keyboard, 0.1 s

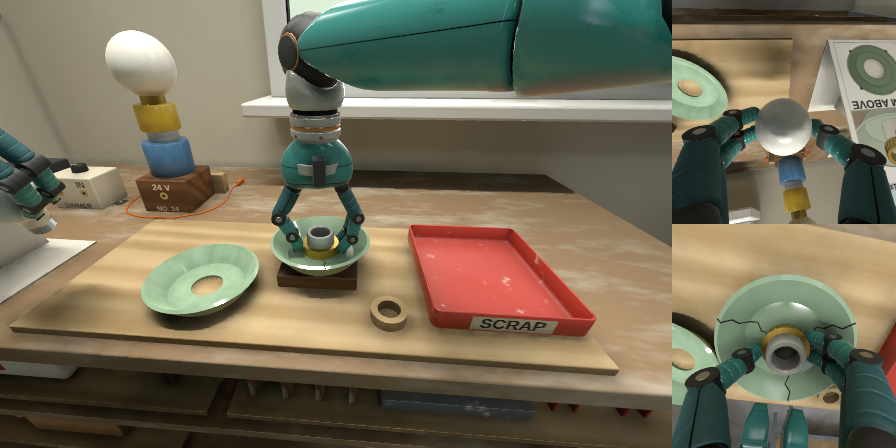R -24 221 345, 0 100 -1, 99 0 13, 46, tips 0 -31 145, 12 31 147, -12 32 147. L -348 116 272, -11 91 39, -98 -16 10, 51, tips 0 35 145, 12 -33 146, -12 -33 146. Base. Head 9 29. Camera 278, 0 49 87, 100 0 0

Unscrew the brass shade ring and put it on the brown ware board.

R> q2 x15 thumb 0 1 0 index 0 -1 0 middle 0 -1 0 L> x15
